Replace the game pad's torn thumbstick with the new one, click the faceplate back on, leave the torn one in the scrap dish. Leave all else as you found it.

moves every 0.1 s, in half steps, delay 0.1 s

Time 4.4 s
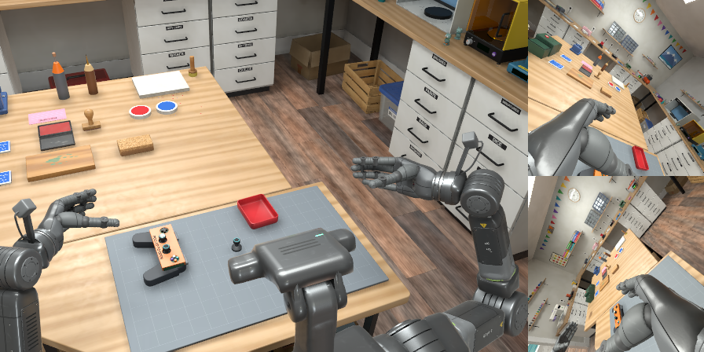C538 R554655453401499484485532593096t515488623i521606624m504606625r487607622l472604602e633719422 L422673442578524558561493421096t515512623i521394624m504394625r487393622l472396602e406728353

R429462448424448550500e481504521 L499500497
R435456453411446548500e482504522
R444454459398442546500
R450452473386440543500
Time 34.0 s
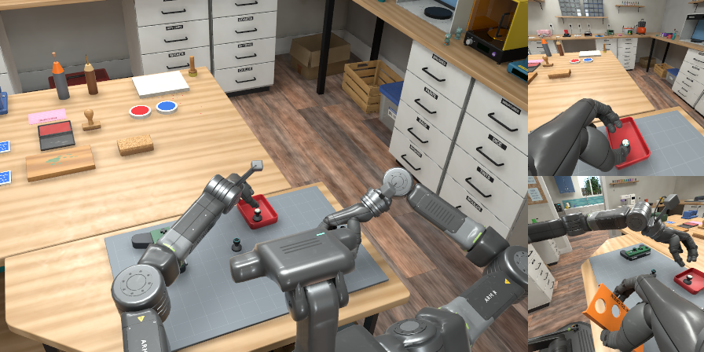C538 R545710447481574436404500528053t516513624i524581626m507581626r490543555l478542551e635697427 L497719507551581528542505410030t515475624i524431625m507431625r490460565l479460559e449690400

L491486482501532520500r500500501e494480498
L491488482501532520500e497478498
L491490482502532521500
L491494482502534521500
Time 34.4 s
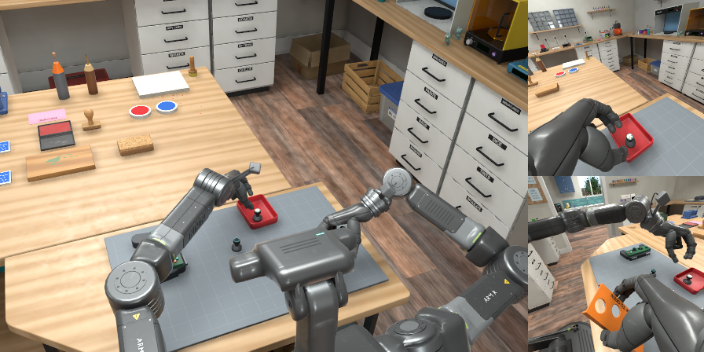C538 R545710447481574436404500528053t516513624i524581626m507581626r490543555l478542551e635698427 L495717504545588518521509403030t515475624i524431625m507431625r490460566l478460559e446687399

L491496482501534520500
L491496482500532522500
L494496481500532522500e509486501
L494496481501532520500e511482502
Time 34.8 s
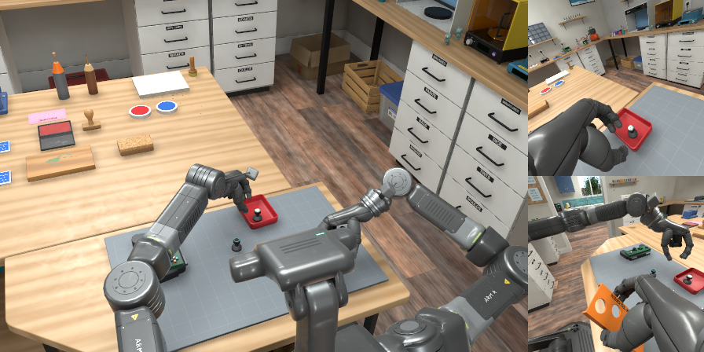C538 R545711447481574436404500528053t516513624i524581626m507581626r490543555l478542551e635697427 L493717500533594508494511401029t515475624i524431625m507431625r490460566l478460559e446686399

L491496482501532520500
L491496482501532520500
L492498480501532520500
L492498480502534521500
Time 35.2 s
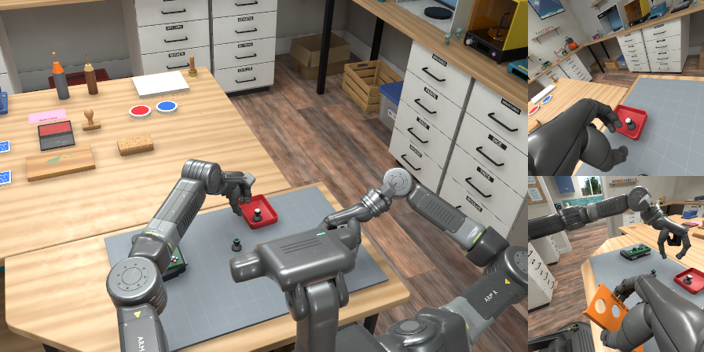C538 R545710447481574436404500528053t516513624i524581626m507581626r490543555l478542551e635697427 L491717497522597503473509404029t515475624i524431625m507431625r490460566l478460559e448684399

L493500478502534521500
L491504477501532520500
L489510473501530520500
L485520465501530520500
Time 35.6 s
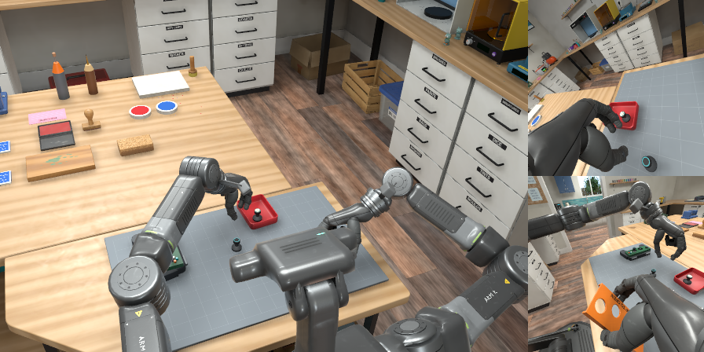C538 R545710447481574436404500528053t516513624i524581626m507581626r490543555l478542551e635697427 L489718493509600501451505413029t515475624i524431625m507431625r490460566l478460559e449684399

L484530463500522514500
L486536464500512507500
L491530474e469510488
L496514485e485502494
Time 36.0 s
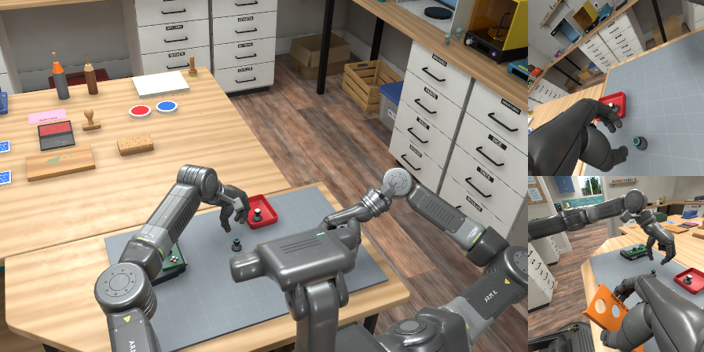C538 R545710447481574436404500528053t516513624i524581626m507581626r490543555l478542551e635697427 L486725486500600501440500420029t515475624i524431625m507431625r490460566l478460559e441687397

Rt500514498m499492498
L499496497
hold
hold
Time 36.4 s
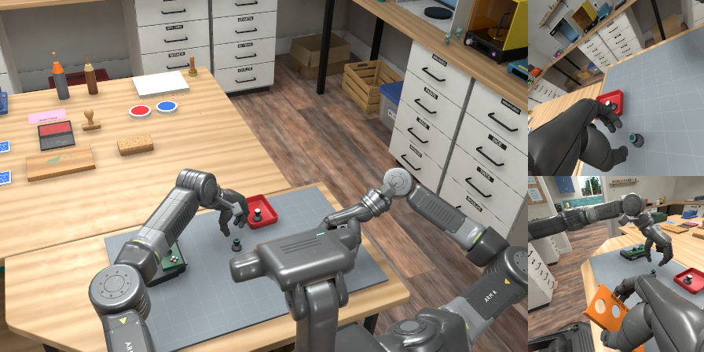C538 R545710447481574436404500528053t515513624i524581626m506581625r490543555l478542551e635697427 L486725486500600500440500420029t515475624i524431625m507431625r490460566l478460559e440687396

hold
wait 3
L505508493
L512518489
L515528489
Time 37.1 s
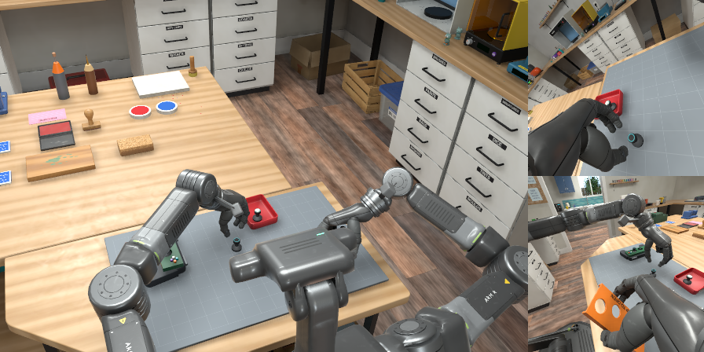C538 R545710447481574436404500528053t515513624i524581626m506581625r490543555l478542551e635697427 L486727486500600500440500420029t515475624i524431625m507431625r490460566l478460559e440687396

L511532491
L507532493
L501526496
L499514497
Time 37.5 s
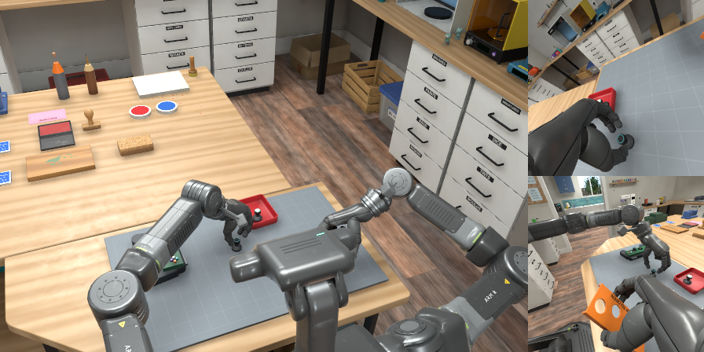C538 R545710447481574436404500528053t515513624i524581626m506581625r490543555l478542551e635697427 L489734484500600500440500420029t515475624i524431625m507431625r490460566l478460559e439691396

L499504497
hold
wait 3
Lt500496500i500503500m500504500
hold
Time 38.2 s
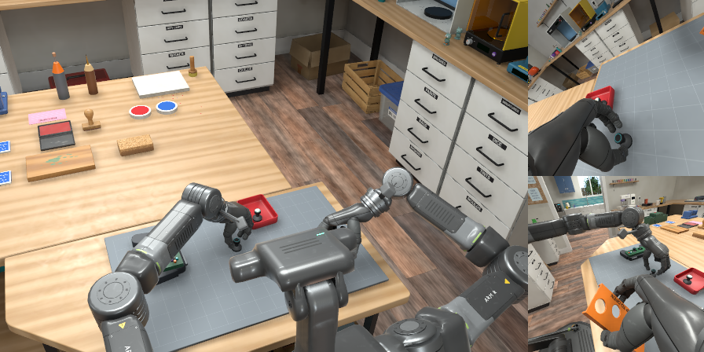C538 R545710447481574436404500528053t515513624i524581626m506581625r490543555l478542551e635697427 L489735484500600500440500420029t515475624i524431625m507431625r490460566l478460559e439692396

Lt500496500i500503500m500505500
Lt500496500i500503500m500505500
Lt500496500i500503500m500505500
Li500503500m500505500
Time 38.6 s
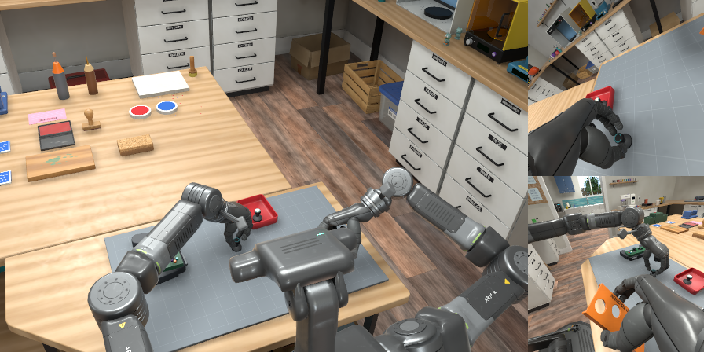C538 R545710447481574436404500528053t515513624i524581626m506581625r490543555l478542551e635697427 L489735484500600500440500420017t515469624i524435625m507438625r490460566l478460559e439692396

Lt500496500i500503500m500505500
Lt500501500i500503501m499500500
Li500503501m500499500
Li500505500
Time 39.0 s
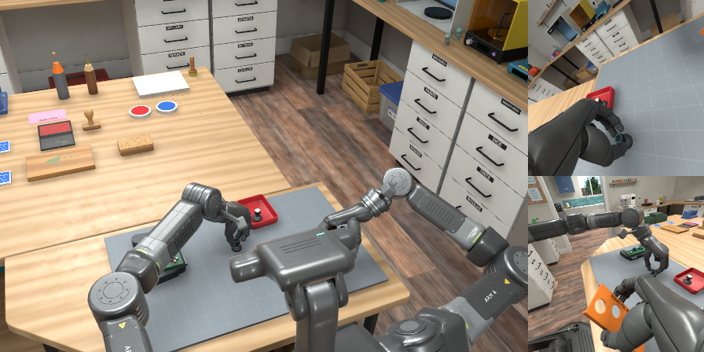C538 R545710447481574436404500528053t515513624i524581626m506581625r490543555l478542551e635697427 L489734484500600500440500420015t515469625i524438626m506439626r490460566l478460559e439692396

Li500506500
Li500506500
Li500506500
Rt499514499 Lt500495499i499502499m500503499
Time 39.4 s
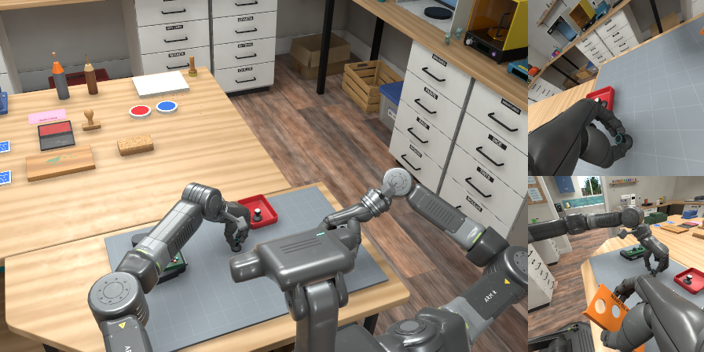C538 R545710447481574436404500528053t515513624i524581626m506581625r490543555l478542551e635697427 L489735484500600500440500420014t515470624i524444626m507439626r490460566l478460559e439692396

Lt501490498i499503498m499505498r500500497l501500498
Li499502498
L499488497i499504498r500500497l501500497
L499472497t501491497i499505498r500500497
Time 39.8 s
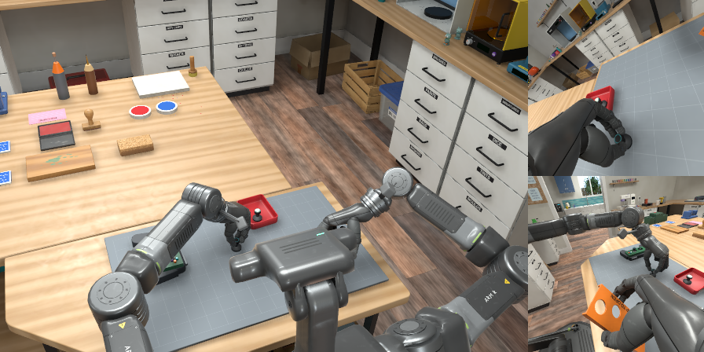C538 R545710447481574436404500528053t514512625i524581626m506581625r490543555l478542551e635697427 L489735484500600500440500420011t515468624i524444625m506440625r490460564l479460557e439692396

L499446497t501490497m500505498r500500497l500500498
L498422496r500500497l500500498
L479418495500498500500t501490497i498506498m500506498r500500497l500499498e502454497
L448434491500494500500l500499498
